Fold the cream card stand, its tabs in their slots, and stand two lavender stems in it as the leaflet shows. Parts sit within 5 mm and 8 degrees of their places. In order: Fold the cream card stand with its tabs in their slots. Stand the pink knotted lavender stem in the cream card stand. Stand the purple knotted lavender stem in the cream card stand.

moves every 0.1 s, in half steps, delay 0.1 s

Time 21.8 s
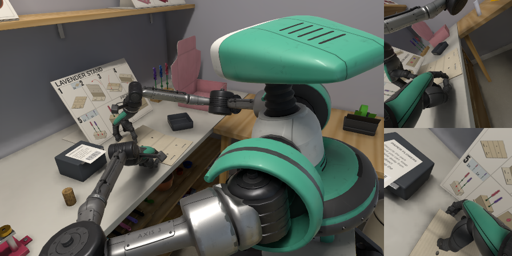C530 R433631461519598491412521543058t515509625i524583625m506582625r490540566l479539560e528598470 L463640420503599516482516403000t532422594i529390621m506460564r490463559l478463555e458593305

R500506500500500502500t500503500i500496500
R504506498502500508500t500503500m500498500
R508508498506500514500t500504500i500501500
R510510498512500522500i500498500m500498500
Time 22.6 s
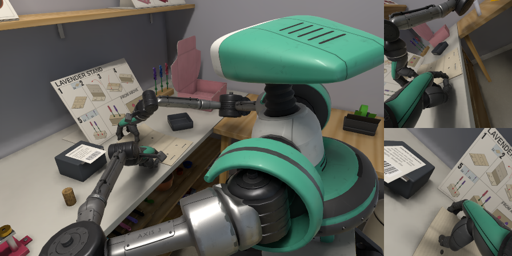C530 R436632460492600504411492544046t515517624i524581625m506576624r490540564l479539557e538604477 L463640420503599516482516403000t532422594i529390621m506460564r490463559l478463555e458593305

R514510494514498530500i499493500m500497500l500500498
R518506492514498528500t500498501i499495500m500500501r500501500l500500501 Li496518504
R524502488512500524500t500493501i500498500m500503501r500500502
R532502484508500516500t500489501i500499500m500504500r500500504l500499502e534508514
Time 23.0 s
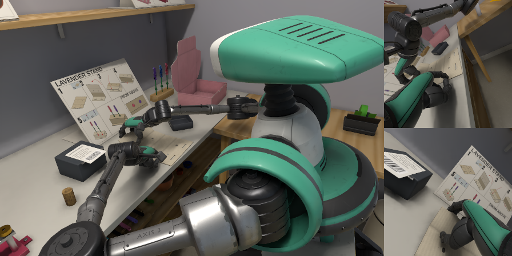C530 R437631459471595514415468541042t515523624i524583625m506578625r490540562l479539556e547609481 L463641420503599516482516403000t532422594i529390621m506460564r490463559l478463555e458593305

R536504480504500510500t500489501m500502500r500500502l500500502e532502512
R538508480t500494500i499492500r500500502l500500502e526504510
R536508482t500498500i499489500
R528510486i499488501m500497500l500500501 Li496517504
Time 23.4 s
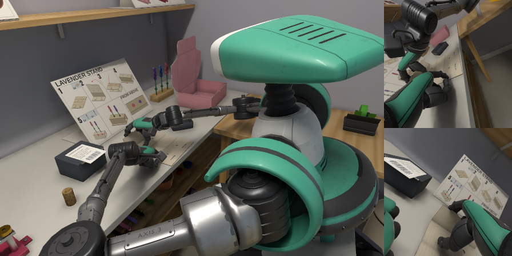C530 R445630456464592517418460540059t515512625i524588625m506584626r490540565l479539559e554610483 L463640420503599516482516403000t532422594i529391621m506460564r490463559l478463555e458593305

R518506492i499489500m500497499
Rm500497499
Ri500492499
Li495517505
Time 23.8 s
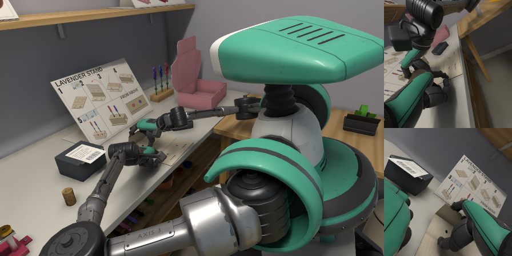C530 R448630454464592517418460540056t515512624i524583625m506583625r490540566l478539559e556610484 L463641420503599516482516403000t532422594i529390621m506460564r490463559l478463555e458593305

Ri499492500m500496500
R502504500i499492500
R504496498498498496500i499491500m500496500
R506486498498498492500m500495499
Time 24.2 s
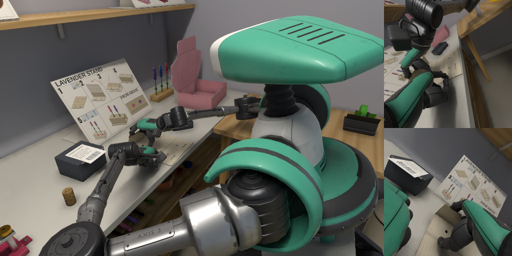C530 R448630454464592517418460540056t515512624i524582626m506583626r490540566l478539559e556610484 L463641420503599516482516403000t532422594i529390621m506460564r490463559l478463555e458593305

R512474494496500488500
R518466490494500486500r500500501
R526464488494500486500
R532466484494500486500
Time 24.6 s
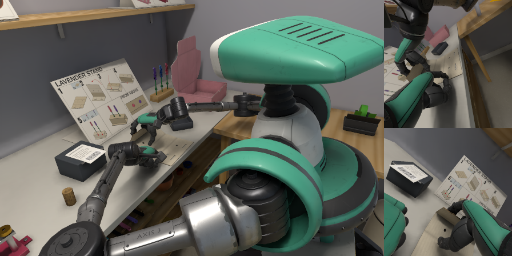C530 R452623452471595514415468541054t515512624i524581626m506581625r490540566l478539559e555608484 L463641420503599516482516403000t532422594i529390621m506460564r490463559l478463555e458593305

R536472484494500486500i500492499
R540482482494500486500
R544490480494500488500e506486506
R542496480496500488500i499495499m500498500
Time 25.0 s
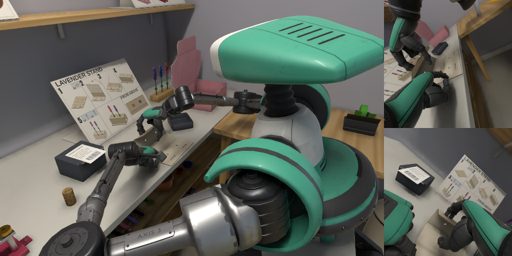C530 R460617448479597510413476543053t515512624i524579625m506580625r490540566l478539559e554605485 L463641420503599516482516403000t532422594i529390621m506460564r490463559l478463555e458593305

R526494488496500486500
R504486498494500484500i499498499m500499500
R470468514490500482500i500499500
R444454528488500478500i500501500m500502500 Li496517504
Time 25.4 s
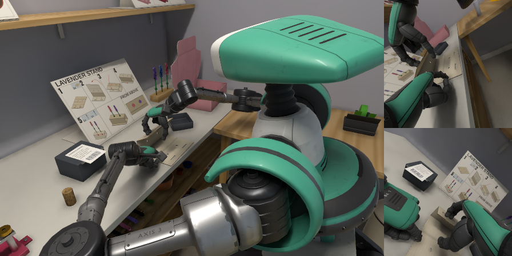C530 R465614446488599506411486543051t515512625i523577625m506579625r490540566l478539559e553603486 L463640420503599516482516403000t532422594i528390621m506460564r490463559l478463555e458593305

R432450534488500474500
R434452532488500472500i500501501 Li497517504
R446460526490500478500i500502501
R462472518492500486500i501503501
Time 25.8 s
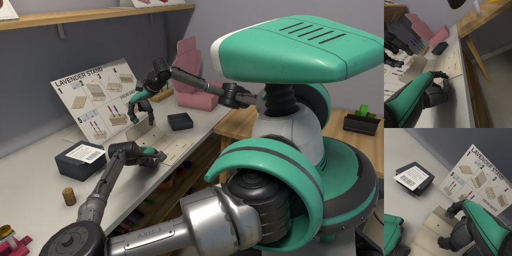C530 R454605451505600497410506544052t515512625i523578625m506581625r490540566l478539559e539595481 L463640420503599516482516403000t532422594i528390621m506460564r490463559l478463555e458593305

R480488510496500492500 Li496517505
hold
hold
hold
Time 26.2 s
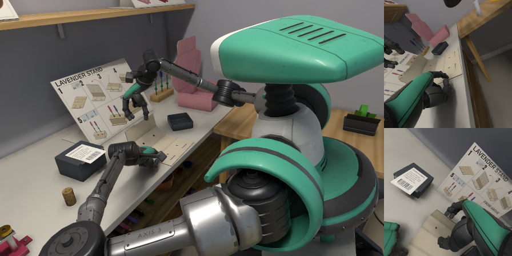C530 R450601453513599493411515543054t515512625i524581626m506581625r490540566l478539559e533591477 L463641420503599516483516403000t532422594i529390621m506460564r490463559l478463555e458593305

hold
hold
R496502504
R494504506
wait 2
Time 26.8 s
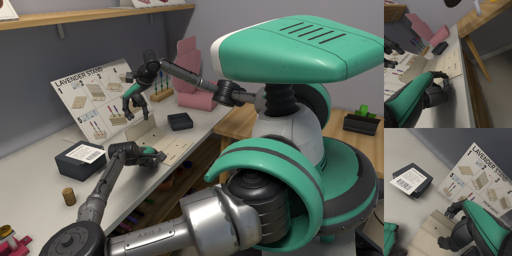C530 R450601453513599494411514543054t515512625i524581626m506581625r490540566l478539559e533591477 L463640420503599516483516403000t532422594i529390621m506460564r490463559l478463555e458593305

R496502502
hold
R492504504t500497500i500504500m500504501
R476514514498500498500t500494500i500507500m500507501
R456524528496502494500t500497500i500503499m500503500
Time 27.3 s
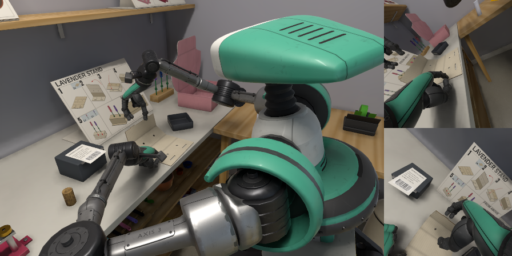C530 R448601454513599494411514543058t515510625i524583626m506583626r490540566l478539559e533591477 L463640420503599516483516403000t532422594i529390621m506460564r490463559l478463555e458593305

R432536542496504490500t500494500i500506500m500506500 Li497517504
R420542548494504488500t500493500i500507500m500507500
R426546542494504486500
R438546536494504484500
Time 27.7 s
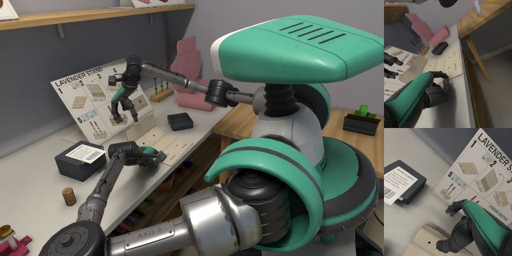C530 R436607461520597489413523544071t515504625i524590626m507590626r490540566l478539559e525589470 L463641420503599516483516403000t532422594i529390621m506460564r490463559l478463555e458593305

R454558526494502488500
R472580516496500492500
R492586506498500496500
R512572494500500498500e518542522
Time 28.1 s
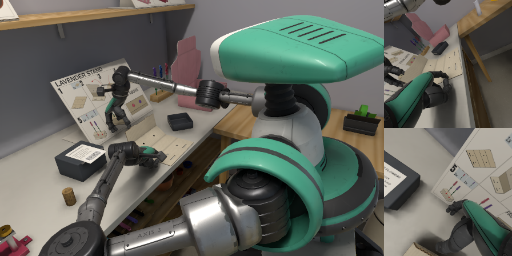C530 R427622466530594484417535543077t515501625i524593626m507593626r490540566l478539559e516585458 L463641420503599516483516403000t532422594i529390621m506460564r490463559l478463555e458593305

R530542486
R544512478
R550492474498500498500
R552486474496500494500 Li496517505
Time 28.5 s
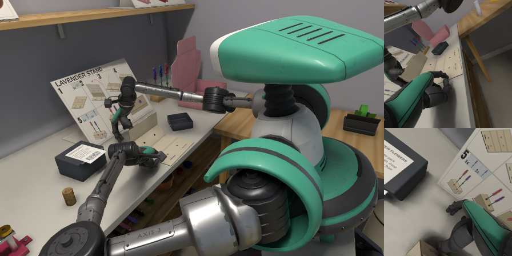C530 R434629463530594484417534544074t515503625i524593626m507593626r490540566l478539559e522594465 L463641420503599516483516403000t532422594i529390621m506460564r490463559l478463555e458593305

R550482474494500492500t500496500
R546474476494500490500t500496499
R546472480494500486500t500494499 Li496518505
R548472482492500484500t500492499
